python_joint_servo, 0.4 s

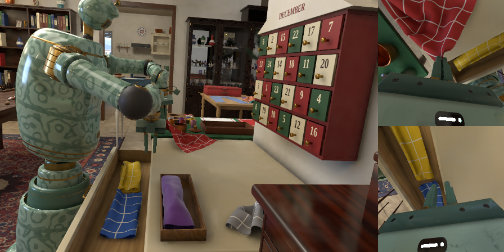R joints 84 42 -90 130 105 -109 33, 398 -142 793, 0 -1 -100, 100 1 0, 20. L joints 105 46 -99 127 106 -92 67, 455 147 855, 12 -9 -99, -69 -73 -2, 3. Torso joints 224. Base. Camera 413 -1162 1118, 12 97 -21, 99 -11 6
right.servo_j([1.474, 0.728, -1.573, 2.261, 1.828, -1.898, 0.567])
right.gripper.move(0.020)
left.servo_j([1.826, 0.795, -1.724, 2.222, 1.850, -1.608, 1.171])
left.gripper.move(0.003)
torso.move(0.224)
base.move(0.000, 0.000, 0.000)

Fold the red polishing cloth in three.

left.servo_j([1.849, 0.851, -1.732, 2.384, 1.828, -1.604, 1.325])
left.gripper.move(0.000)
